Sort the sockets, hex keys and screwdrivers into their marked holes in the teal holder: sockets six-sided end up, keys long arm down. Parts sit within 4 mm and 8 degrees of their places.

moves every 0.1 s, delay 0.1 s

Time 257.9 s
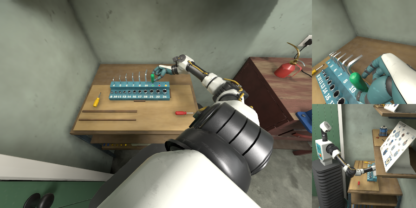C556 R496638392427555459451499587017t515525624i515570625m506544564r490542557l478541552e575595318 E457555

R502496500m500499507r500499507l500499503
R508492503i499501500m500500506l500500502
R512488506m500500502r500499504l500500502
R514484509500500499500m500501502r500500502
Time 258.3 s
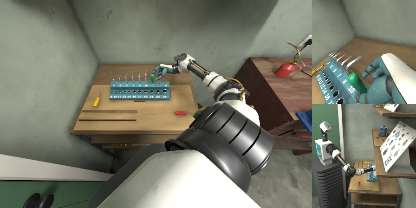C556 R498636393427555459451500587019t515523624i515571625m506543573r490540564l478539556e575594318 E457555

R512485506501499495500l501500502
R509488501502498489500r500500501
R506494494502498485500m500500501l500500502
R504498489503497483500l500500502
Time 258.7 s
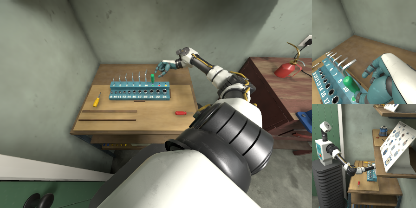C556 R503632395434563459450503586019t515523624i515571625m506544574r490540566l479539558e578588320 E457555

R504501486503497481500
R504503485503497481500
R504504484504497482500
R504505484504497482500
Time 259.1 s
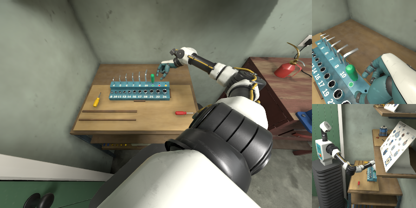C556 R506634390455580460448513585019t515523624i515571625m506543574r490540566l478539560e582582320 E457555

R504505483504498481500
R504505482504498482500
R504505482505497482500
R505506482505497482500
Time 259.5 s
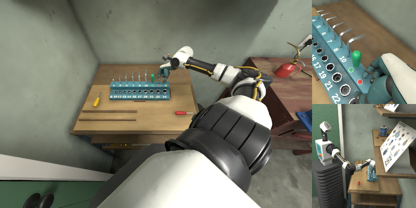C556 R509637383479591465450521584019t515523624i515571625m506543574r490540566l478539560e585579319 E457555

R506506482505498482500
R506506482505499482500
R506505482506499481500
R506505482506499481500
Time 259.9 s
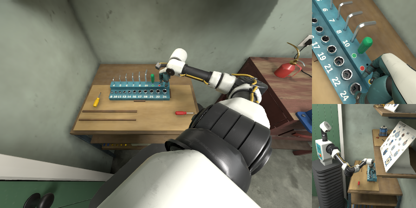C556 R513640376505596472454527585019t515523624i515571625m506543574r490540566l478539560e584585316 E457555

R507504482506499482500
R508504481506500482500
R509503481506500482500
R509502480507501482500
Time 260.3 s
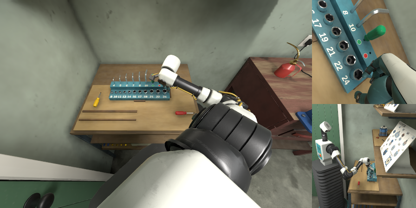C556 R518642369530594481462530588019t515523624i515571625m506543574r490540566l478539560e576604309 E457555

R510501479507502482500
R511500477507504482500
R513499474508505483500
R516498471509507485500
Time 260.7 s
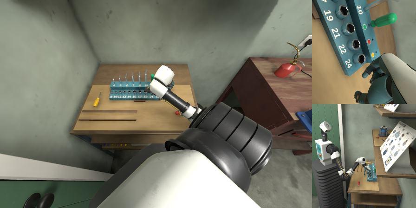C556 R524642361551585489473528592019t515523624i515571625m506543574r490540566l478539560e562622296 E457555

R520497467509509487500
R524496462509511489500
R524500463508511492500
R523507469507510496500
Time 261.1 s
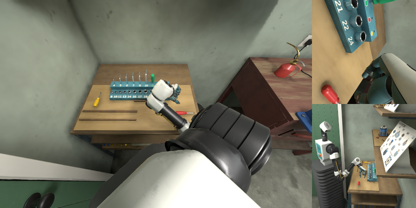C556 R534641346563577492491518598019t515523624i515571625m506543574r490540566l478539560e557630279 E457555

R516512480504506498500
R508514490502503499500
R501510497500501500500
R498504500
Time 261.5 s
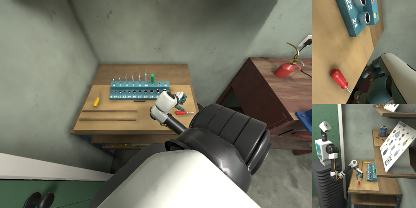C556 R540647339564576491499512599019t515523624i515571625m506543574r490540566l478539560e562630267 E457555

hold
hold
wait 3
R498499501
hold
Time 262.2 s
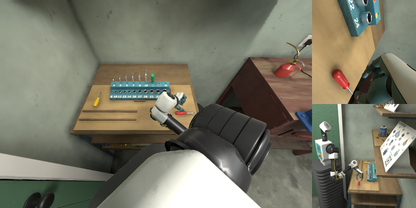C556 R540647339564576491499513599019t515523624i515571625m506543574r490540566l478539560e562630267 E457555

R498498501
hold
hold
R499504499
